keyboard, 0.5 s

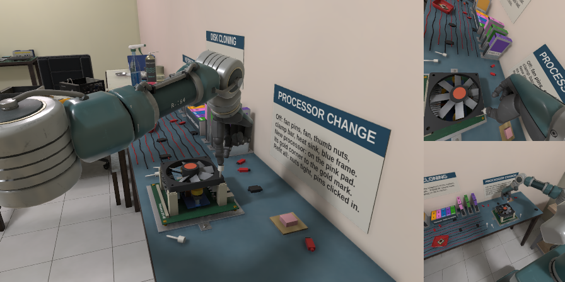R 24 300 634, -5 100 -5, 36 7 93, 13, tips 15 26 125, 16 66 125, 7 44 74, -10 40 66, -21 39 60. Base. Camera 429, 0 38 92, 100 1 0

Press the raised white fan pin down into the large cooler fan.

> a1 f18 w1 x1 thumb 0 1 -1
